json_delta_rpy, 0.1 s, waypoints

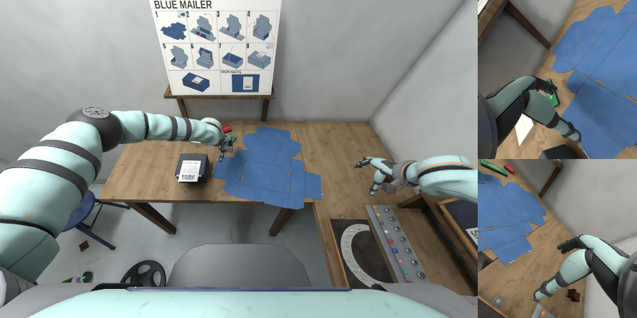R 352 -403 190, 0 0 -100, 100 0 0, 81, tips 13 -10 103, 18 89 104, 3 90 105. L 547 56 83, -11 4 -99, -92 37 12, 81, tips 13 10 103, 18 -89 104, 3 -89 105. Base. Head 0 52. Camera 82 -2 662, 59 0 -81, 0 -100 0

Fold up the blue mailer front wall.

{"right": {"position": {"x": 1.4, "y": -0.9, "z": -0.9}, "rotation": {"roll": -0.1, "pitch": -0.1, "yaw": 0.0}}, "left": {"position": {"x": 0.1, "y": 0.0, "z": -0.2}}, "base": {"forward": 0.3, "left": -0.6, "turn_left": -0.1}, "head": {"pan": -0.2, "tilt": 0.0}}
